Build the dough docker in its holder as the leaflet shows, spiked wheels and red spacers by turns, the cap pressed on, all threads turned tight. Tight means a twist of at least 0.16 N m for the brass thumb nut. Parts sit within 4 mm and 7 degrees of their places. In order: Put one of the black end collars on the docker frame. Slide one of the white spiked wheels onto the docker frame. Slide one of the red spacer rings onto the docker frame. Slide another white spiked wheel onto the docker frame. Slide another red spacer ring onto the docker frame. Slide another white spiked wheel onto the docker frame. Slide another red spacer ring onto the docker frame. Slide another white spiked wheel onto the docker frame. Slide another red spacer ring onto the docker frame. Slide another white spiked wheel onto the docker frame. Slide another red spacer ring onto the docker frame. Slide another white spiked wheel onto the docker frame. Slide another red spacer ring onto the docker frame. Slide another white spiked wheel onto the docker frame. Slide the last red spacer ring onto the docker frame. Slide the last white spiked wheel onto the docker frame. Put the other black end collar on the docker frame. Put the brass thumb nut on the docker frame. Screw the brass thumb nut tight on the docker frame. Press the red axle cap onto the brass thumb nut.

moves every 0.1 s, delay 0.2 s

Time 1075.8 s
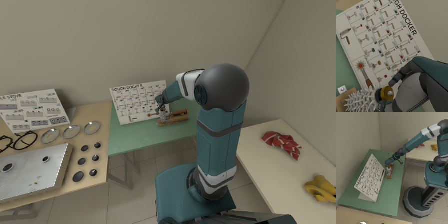C550 R488645385520596520432499573022t515521624i515572626m507544573e524534296 E490550

R499504493532470480500t501505500i500495500
R500504494529478485500
R500503496521486490500t500505500i500494500
R500501500505497498500t500499500i500494500
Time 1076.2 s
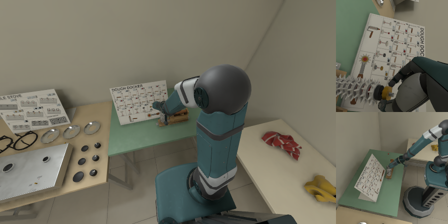C550 R487645385526570567407499537017t515524625i515568626m507544574e523534296 E490550

R500499502489507505500t500499500i500494500
R500497505475517512500t500505499i500496499
R501496506469525517500t501513497i501493497m500499498
R502496507469533521500t502519495i502488495m500500497
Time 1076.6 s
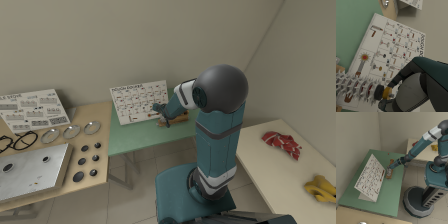C550 R487645385526577558410499543016t515523625i515564626m507544574e524534295 E490550

R502496507472538524500i502486495
R503497506477541526500m500500497
R504498505482543527500m500500497
R506499503487544529500t503516496m500500497
